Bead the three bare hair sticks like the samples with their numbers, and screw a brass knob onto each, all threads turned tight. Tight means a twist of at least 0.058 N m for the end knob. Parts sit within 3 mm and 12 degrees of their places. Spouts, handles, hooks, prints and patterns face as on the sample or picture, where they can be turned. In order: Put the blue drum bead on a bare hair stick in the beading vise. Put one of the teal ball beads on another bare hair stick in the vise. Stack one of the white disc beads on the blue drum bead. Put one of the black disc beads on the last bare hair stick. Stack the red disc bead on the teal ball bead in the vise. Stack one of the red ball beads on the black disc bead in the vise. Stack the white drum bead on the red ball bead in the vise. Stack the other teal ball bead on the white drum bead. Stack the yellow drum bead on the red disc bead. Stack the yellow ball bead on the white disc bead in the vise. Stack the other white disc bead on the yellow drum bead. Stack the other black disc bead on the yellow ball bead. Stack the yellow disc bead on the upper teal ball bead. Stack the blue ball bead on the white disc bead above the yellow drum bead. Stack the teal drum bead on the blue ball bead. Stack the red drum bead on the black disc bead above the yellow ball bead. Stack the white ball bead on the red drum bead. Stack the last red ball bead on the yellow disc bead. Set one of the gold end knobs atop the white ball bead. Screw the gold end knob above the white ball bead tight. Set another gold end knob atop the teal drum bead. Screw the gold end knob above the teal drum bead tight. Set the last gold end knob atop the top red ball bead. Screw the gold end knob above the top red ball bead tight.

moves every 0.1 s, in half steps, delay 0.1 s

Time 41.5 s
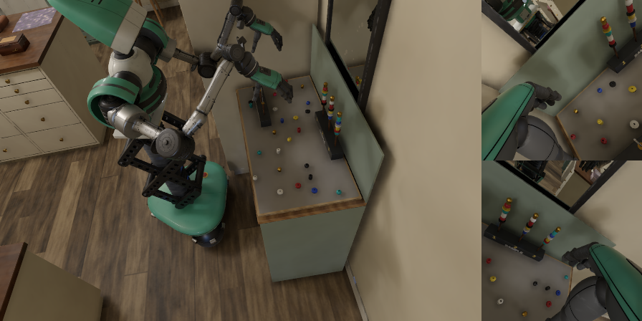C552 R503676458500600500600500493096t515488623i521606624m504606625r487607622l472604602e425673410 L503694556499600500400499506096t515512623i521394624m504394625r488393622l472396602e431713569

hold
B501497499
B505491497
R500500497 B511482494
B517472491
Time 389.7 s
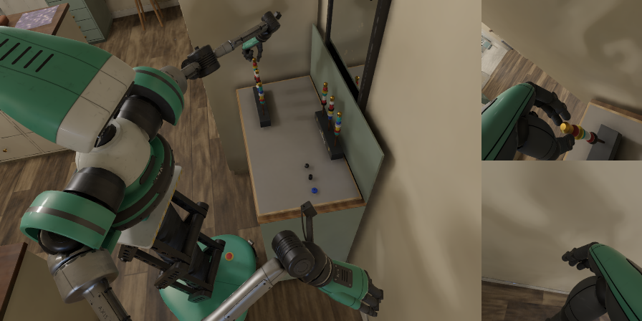C552 R531676299500600500597500476096t515488623i521606624m504606625r487607622l472604602e435654265 L487707561499600500587501451019t515470624i524436625m506436626r490460566l479461559e445657492

L501498498500504500500t500495500i500504500m500505500
Lm500505500
L500500500500506500500t500495500i500504500m500506500
L500500500500522500500t500499500m500506500e470514509
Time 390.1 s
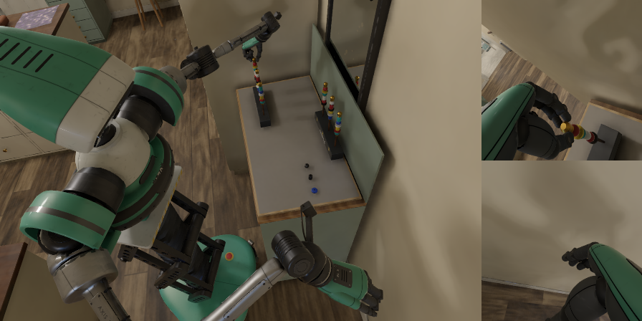C552 R531676299500600500597500476096t515488623i521606624m504606625r487607622l472604602e435654265 L488707560499600500586501450012t515467625i524439625m506440626r490460566l479461559e445657493

L500500497500538500500t500496499m500502499e451530510
L498500499498546499500t501491497i499504499m500504497r500500498l500500498e448542504
L500500500498546499500t501486495i499507497m500506496r500500497
L500502500500556500500i499508497l501500497
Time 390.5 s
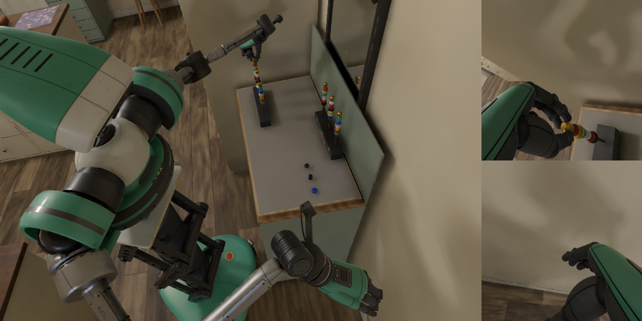C552 R531676299500600500597500476096t515488623i521606624m504606625r487607622l472604602e435654265 L487707560499600499569500428010t516465624i524439626m506442625r490460565l479461558e436662494

L500502500500580500500t501486495m500507497r500500497
L500500500501600498500t501487496r500500497l501499498e413554487
L497498500501608498500l500500498
L497500500500610500500r500500497l500500498
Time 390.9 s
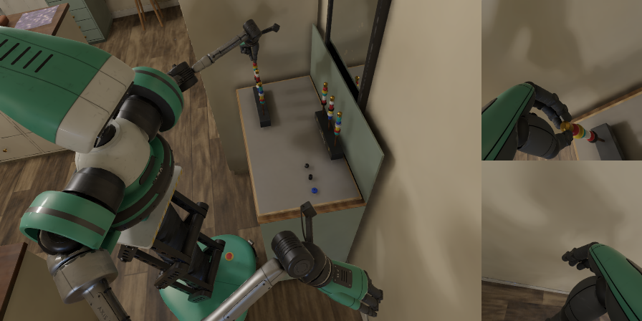C552 R531676299500600500597500476096t515488623i521606624m504606625r487607622l472604602e435654265 L487707560499600500515500401009t515464624i524440625m506442625r490460561l479460556e421671493

L500500500500610500500
L500500500498610499500r500499497l500499498
L498500499498610499500
L498500499501610498500
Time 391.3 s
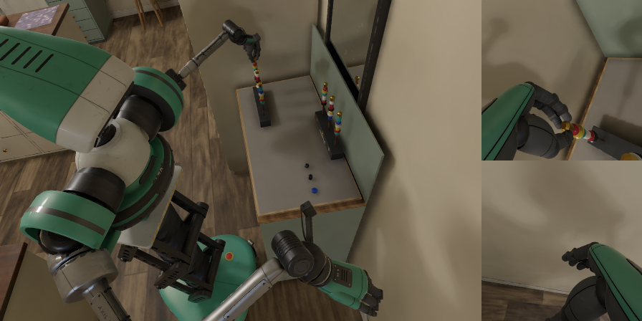C552 R531676299500600500597500476096t515488623i521606624m504606625r487607622l472604602e435654265 L487707561498600499439498421009t515464624i524440625m506442625r490459558l479460553e409676490

L500500500501610498500i498508498r500499498l500499498
L500500500498606499500
L501500498497596500500
L501500498500586500500r499498499
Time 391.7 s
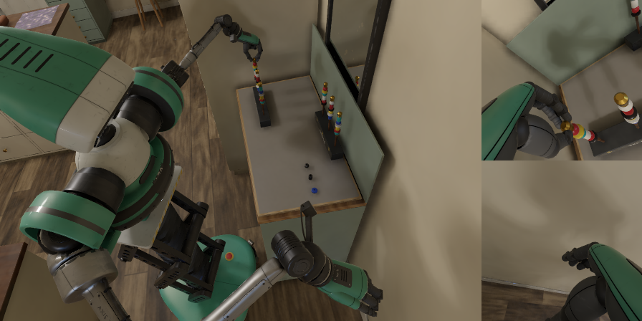C552 R531676299500600500597500476096t515488623i521606624m504606625r487607622l472604602e435654265 L487707561499600500401499487009t515464624i524440625m506442625r490458556l478459551e413670494

L500498497500562500500
L497498497500528500500
hold
hold
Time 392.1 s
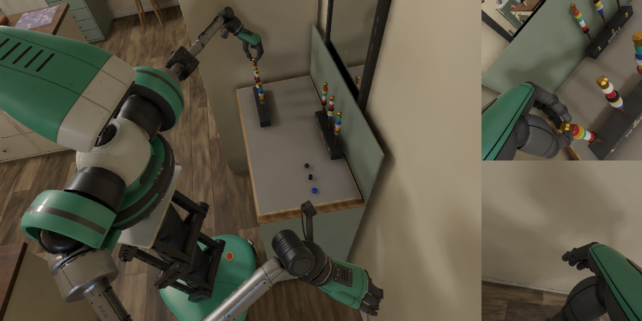C552 R531676300500600500597500476096t515488623i521606624m504606625r487607622l472604602e435654265 L487707561499600499403499523009t515464624i524440625m506442625r490457556l478459551e425659497

Lm500506497
L500500497t501494498i499503499m500503499
L500500497502492501500t500501500i500499500m500501500
L498500496502464501500t500501500m500499500
L498500496500434500500t500501500i500498500m500498500
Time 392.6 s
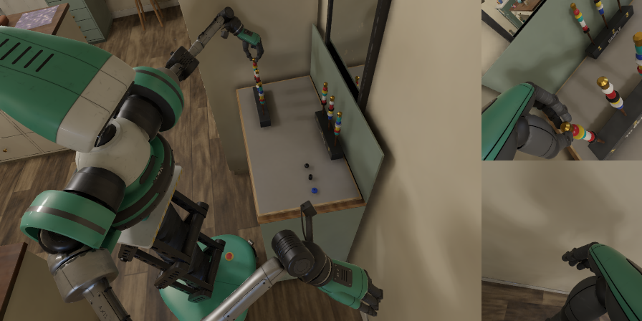C552 R531676299500600500597500476096t515488623i521606624m504606625r487607622l472604602e435654265 L487707561499600500402499521010t515466624i524440626m506441626r490457556l478459551e424660497

L497500497500416500500t501501500i500498500m500497500e424556477
L497500497500404500500t501503500i500496500m500497500
L500500497500396500500i500498500m500498499
L503500497500394500500m500498499
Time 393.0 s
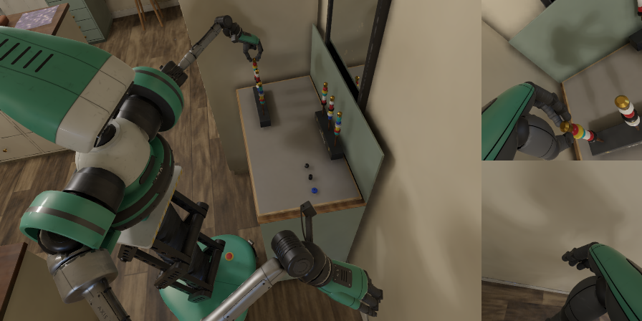C552 R531676299500600500597500476096t515488623i521606624m504606625r487607622l472604602e435654265 L486707561498600499406498465016t515468624i524437626m506438626r490457556l478459551e410671493

L504498498502394501500
L503498500502392501500r500501501l500501501
L503498500503390500500r500502503
L503500500500388500500r500502506l501502505e562484512
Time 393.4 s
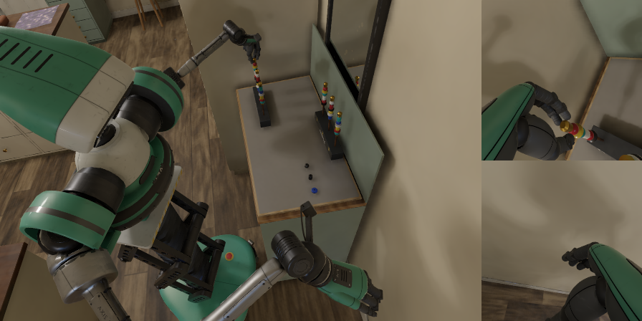C552 R531676299500600500597500476096t515488623i521606624m504606625r487607622l472604602e435654265 L487707560498600499459499409019t515470624i524436626m506436625r490457556l478459551e408674491

L504500501500388500500r500502506
L504498501500388503500r500500503
L503498500500394503500m500501500r500500502l500500502
L499494502500418503500r500500502l500500502e582452504
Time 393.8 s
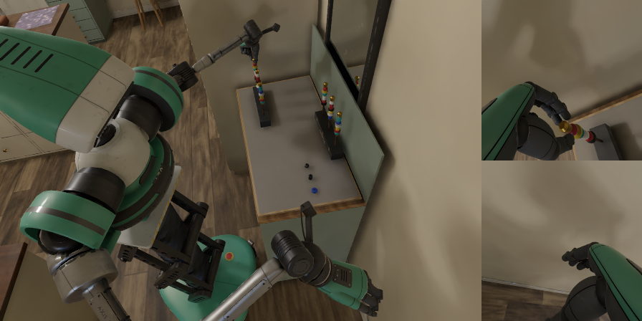C552 R531676299500600500597500476096t515488623i521606624m504606625r487607622l472604602e435654265 L488707560500600500538500407019t515470624i524436626m506436625r490460562l479461556e424670493

L497496500500442500500r500501503
L497498500500454500500r500500502l501500502e550462499
L500498500500456500500r500500502
L499496502500460500500l500500502e553464491
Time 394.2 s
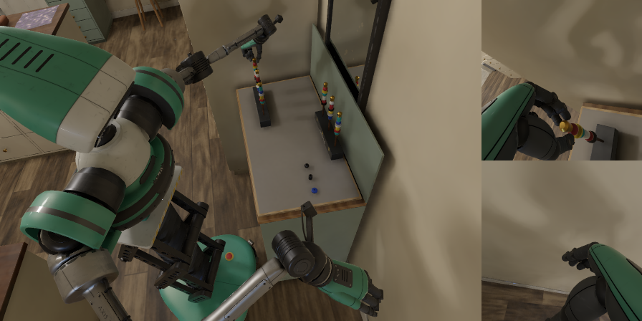C552 R531676299500600500597500476096t515488623i521606624m504606625r487607622l472604602e435654265 L488707560499600500577501437019t515470624i524436626m506437625r490460565l478461558e439661493

L500498500500476500500l500500501
L500498500500492500500
hold
hold
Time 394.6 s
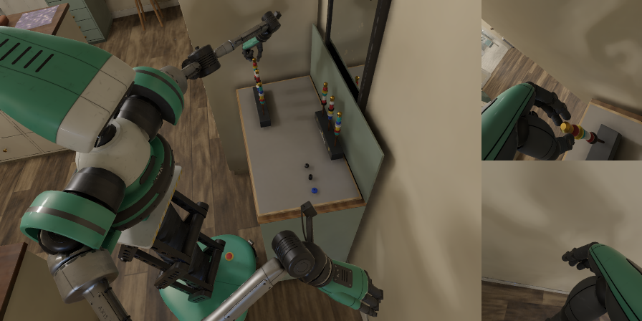C552 R531676299500600500597500476096t515488623i521606624m504606625r487607622l472604602e435654265 L488707561499600500588501453018t515470624i524436626m506437625r490460566l479461560e446657492

Lt500497500i500503500m500502500
L500500500500502500500t500495500i500505500m500504500
L500500500500504500500i500506500m500504500
L500500500500506500500t500495500i500506500m500504500
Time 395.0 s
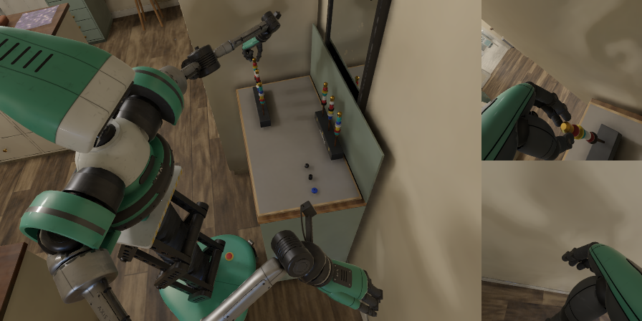C552 R531676299500600500597500476096t515488623i521606624m504606625r487607622l472604602e435654265 L488707560499600500588501452014t515467624i524438626m506438625r490460566l479461560e446657492

L500500500500520500500t500499499i500502499m500499500
L501500498498536499500t501494498i499503498m500502499r500500499e454522512
L501500498498544499500t501489496i498506497m500505497r500500497l501500497e449538505
L498498499500544500500t501486495i498509497m500507497
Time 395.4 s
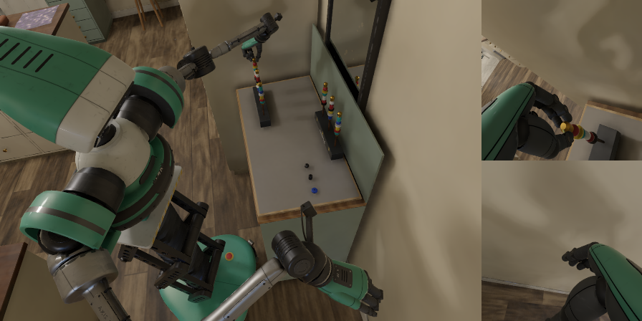C552 R531676299500600500597500476096t515488623i521606624m504606625r487607622l472604602e435654265 L488707560499600500580501440011t515466624i524440626m506439625r490460566l479461560e440659494

L498498499500546500500t501487496r500500497e452538500
L500500500500568500500r500500497l501500497
L498500499500594500500
L497498500501608498500r500500497
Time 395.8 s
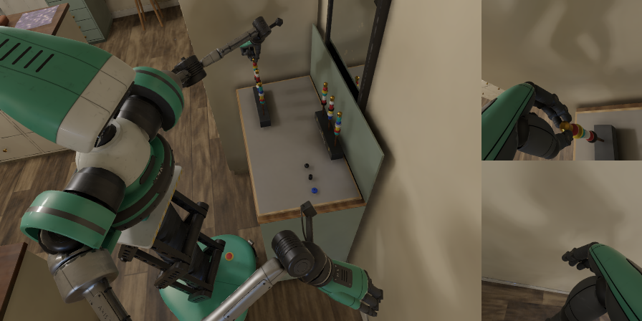C552 R531676299500600500597500476096t515488623i521606624m504606625r487607622l472604602e435654265 L488707560499600499550500414009t515464624i524441625m506440625r490460562l479461556e428668494

L497498500501610498500r500499497l500500498
L497498500500610500500
L498498499500612500500
L498500499498612499500r500499498l500499498
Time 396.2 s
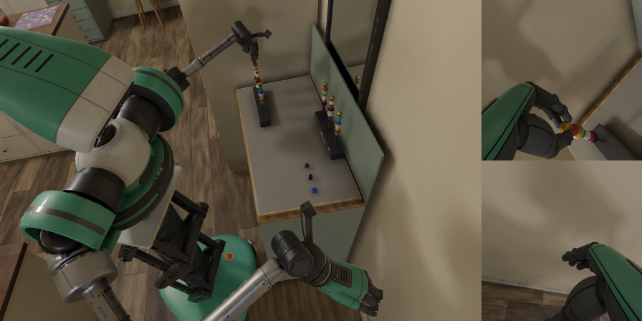C552 R531676299500600500597500476096t515488623i521606624m504606625r487607622l472604602e435654265 L487707561498600500473499404009t515464624i524440625m506441625r490459559l479461553e411675491

L498500499498612499500
L500498500498612499500
L500498500498610499500r499499499l500499499
L500498500497598497500
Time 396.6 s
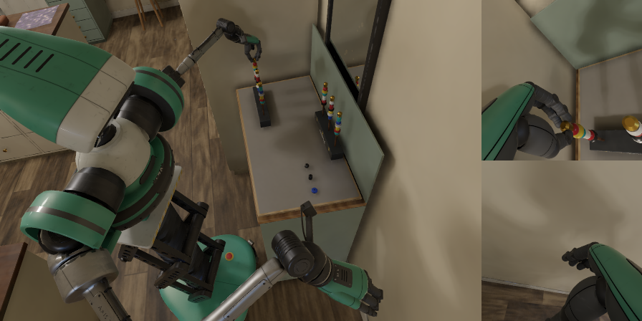C552 R531676299500600500597500476096t515488623i521606624m504606625r487607622l472604602e435654265 L487707561498600500411498454009t516464624i524440626m507440625r490459557l479460552e409672492

L501500498497584497500
L501500498498574499500
L498498499498548499500
hold
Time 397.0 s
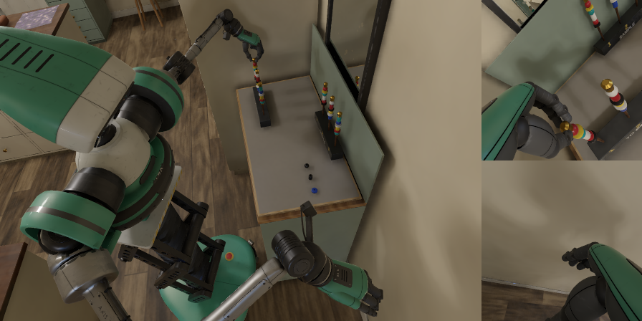C552 R531676299500600500597500476096t515488623i521606624m504606625r487607622l472604602e435654265 L487707561499600500401499517009t515464624i524440625m506440625r490458556l478459551e422661497

L500498497500504500500t500490497i499507498m499505498r500499499l500499500
hold
L498498499t500491497i499506498m500504498
Lt501490497i498507498m500505498
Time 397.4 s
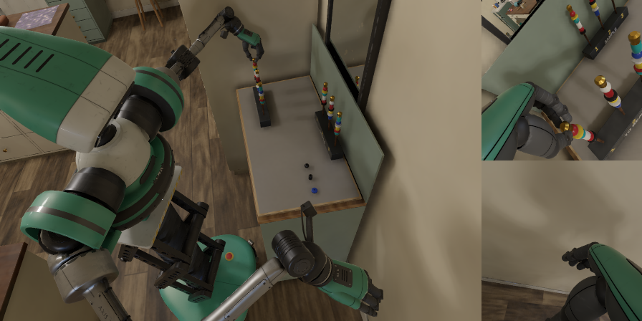C552 R531676299500600500597500476096t515488623i521606624m504606625r487607622l472604602e435654265 L487707561499600500403499526009t514464624i524441626m506440625r490457556l478458551e426658498

Lt501491497i499506498
L500498497500498500500t500497499i500502499m500502499
L500498497500494500500t500501500i500499500m500499500
L500500497500468500500t500501500i500498500
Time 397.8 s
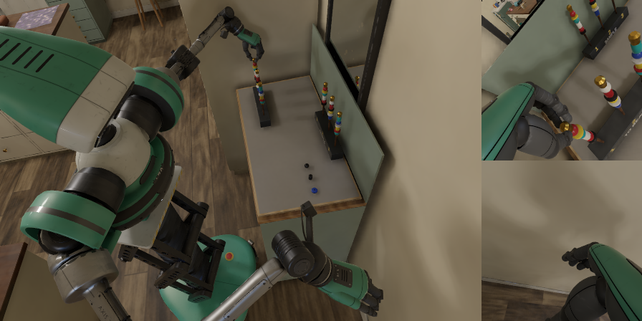C552 R531676299500600500597500476096t515488623i521606624m504606625r487607622l472604602e435654265 L487707561499600500403499525010t514465624i524441625m506440625r490457556l478458551e425659498

L498500499500438500500t500501500i500498500m500498500
L497498497500420500500t501501500i500497500m500497500e421554480
L498498499500408500500t501502500i500497500m500497500
L501498498500400500500
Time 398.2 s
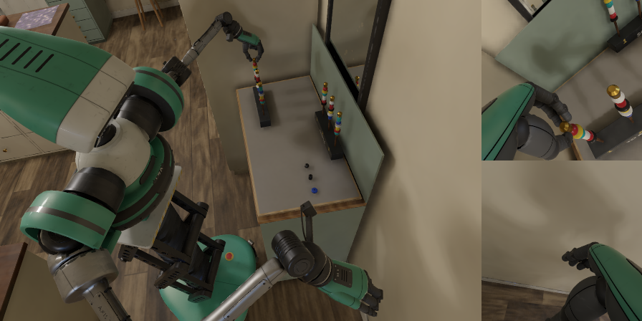C552 R531676299500600500597500476096t515488623i521606624m504606625r487607622l472604602e435654265 L486707561498600500401498487014t514467624i524438625m506437625r490457556l478458551e414668495

L503500497500394500500
L504498498501392498500m500502500
L504498498501390498500t500501500m500502500r500501501l500501501
L504500498500388500500m500501500r500501502l500500502
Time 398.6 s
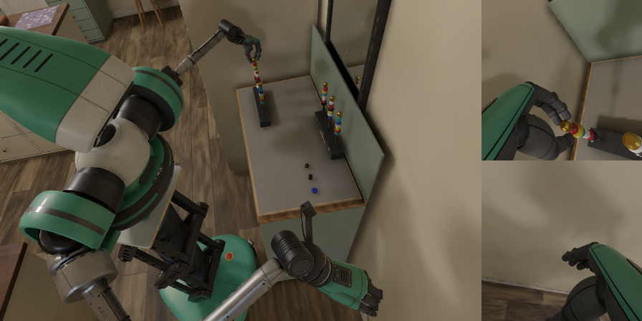C552 R531676299500600500597500476096t515488623i521606624m504606625r487607622l472604602e435654265 L486707560499600500437499422018t515468624i524436625m506436625r490457556l478458551e406673491

L504500501500388500500r500502506l501502505
L503500503499388502500t500501500l501501503e580472516
L504498501499386502500i499500500m500499500r500501503l501502505
L502496501500390503500r500500502l501501504
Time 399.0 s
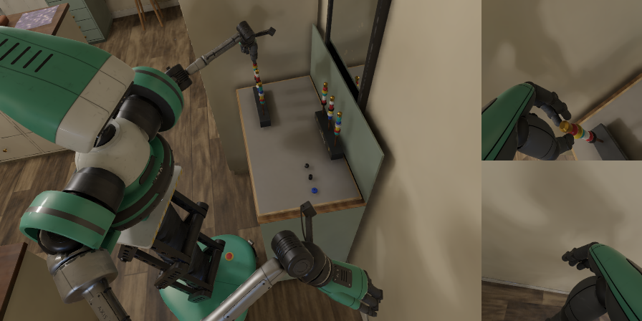C552 R531676299500600500597500476096t515488623i521606624m504606625r487607622l472604602e435654265 L487707560500600499513499401018t514469624i524436625m506437625r490459561l478460555e417672493

L499496502500412503500r500500502l501501503
L499494502499440502500r500500502l500500502e563460502
L497496500500454500500r500500502l500500501
L497498500500458500500r500500502e547464496
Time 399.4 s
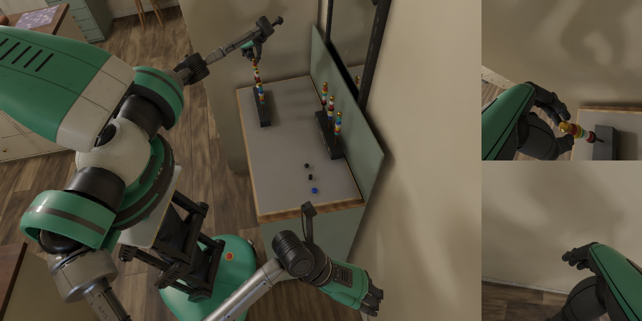C552 R531676299500600500597500476096t515488623i521606624m504606625r487607622l472604602e435654265 L488707560499600500570501429019t514470624i523436625m506436625r490459563l479461559e435663494

L500498500500460500500
L499496502500468500500r500500501e543472491
hold
hold
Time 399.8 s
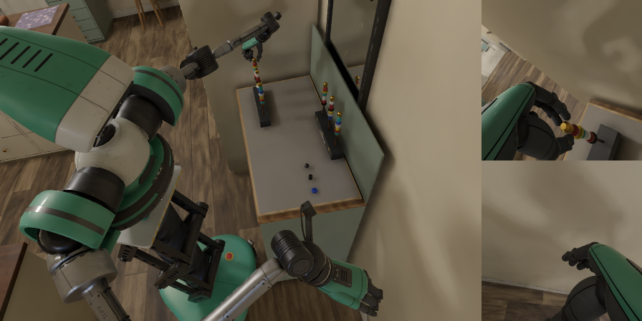C552 R531676299500600500597500476096t515488623i521606624m504606625r487607622l472604602e435654265 L488707560499600500587501451019t514470624i523436625m506436625r490459565l478461559e445657493

hold
L500500500500500500500
L500500500
hold
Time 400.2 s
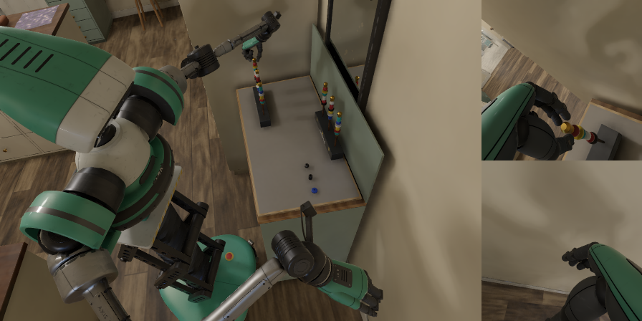C552 R531676299500600500597500476096t515488623i521606624m504606625r487607622l472604602e435654265 L487707561499600500588501453019t514470624i523436625m506436625r490459565l478461559e446656492

Lt501495500i500505500m500504500
L500500500500502500500
L500500500500504500500i500505500m500504500
Lt500501500i500501500m500505500
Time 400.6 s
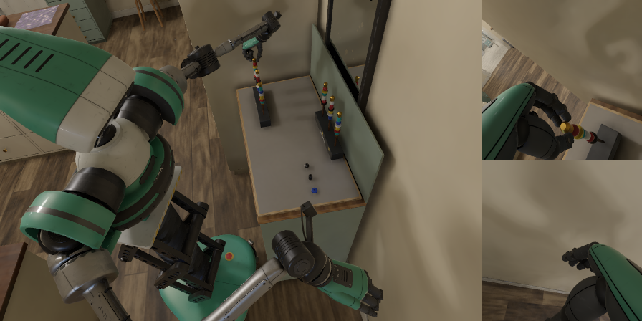C552 R531676299500600500597500476096t515488623i521606624m504606625r487607622l472604602e435654265 L488707561499600500588501452013t515467624i524439626m506439625r490459565l478461559e446656492

L500500500500512500500
L501500498498528499500t500496499i500503499m500500499e460516511
L501500498498538499500t501491498i499506498m500502498r500500499l501500499
L500500500500542500500t501488497i499508498m500504498r500500497l501500497e452534505
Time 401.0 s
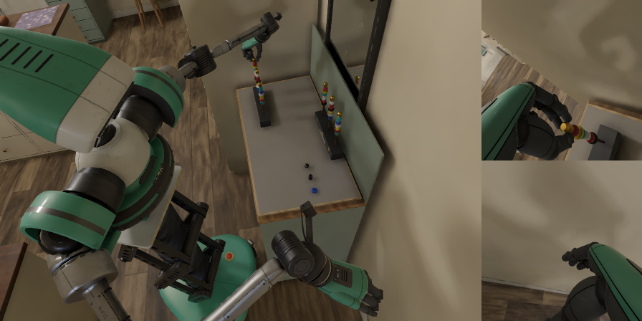C552 R531676299500600500597500476096t515488623i521606624m504606625r487607622l472604602e435654265 L488707560499600500582501443012t515467624i524439626m506441626r490459565l478461559e441658494

L500498500500542500500t501491497i499507498e457540499
L500500500500550500500t501491497r500500497e453546495
L500500500500576500500t501490497i498507498m500505498r500500497l501500498
L498500499500600500500t502488496i498508497m500505497l501499498
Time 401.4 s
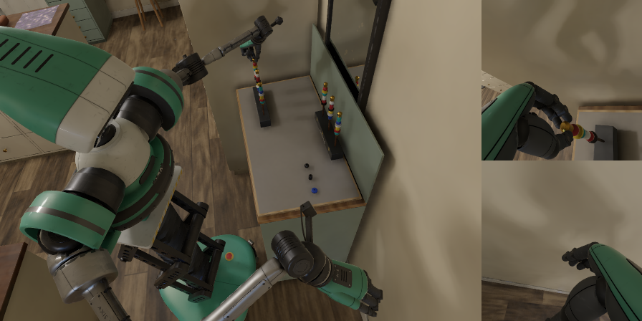C552 R531676299500600500597500476096t515488623i521606624m504606625r487607622l472604602e435654265 L487707560499600499559500420009t515465624i524441626m506441625r490460562l479461556e431666494

L497500500500610500500t502487496m500506497r500500497l500499498
L497498500500610500500l500500498e416526486
L498498499500610497500r500499497l500500498
L498500499500612497500l500499498
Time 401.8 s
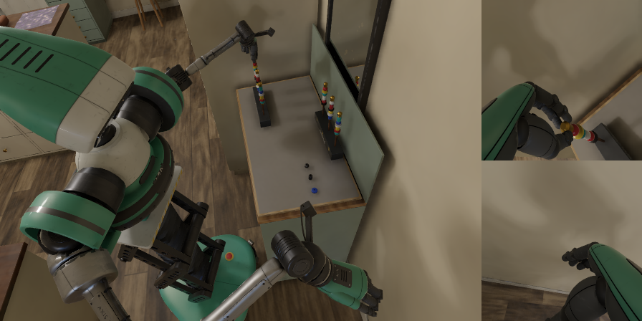C552 R531676299500600500597500476096t515488623i521606624m504606625r487607622l472604602e435655265 L487707561498600499487499401009t515465624i524441626m506441625r490460559l479460554e413674492

L498498499498610499500
L498498499498606499500
L500500500498606499500i498509497r500499499l500499499
L500500500498604499500
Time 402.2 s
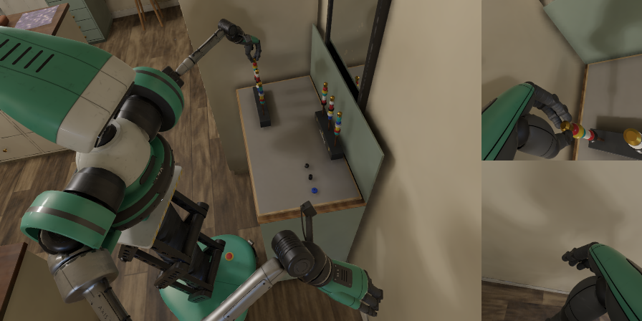C552 R531676299500600500597500476096t515488623i521606624m504606625r487607622l472604602e435655265 L487707561498600500420498441009t515464624i524440626m506441625r490459557l479459552e407673491

L500498500498594499500
L501500498498582499500
L501500498498572499500
L498498499498546499500
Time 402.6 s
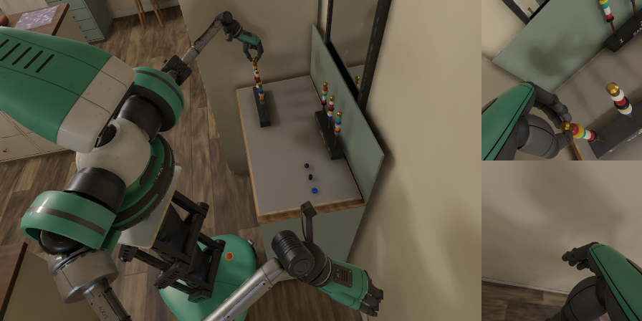C552 R531676299500600500597500476096t515488623i521606624m504606625r487607622l472604602e435655265 L487707561499600500400499505009t515464624i524440626m506441625r490458556l478458551e418664496

hold
hold
hold
Lt501491497i499507498m500504498r500499499
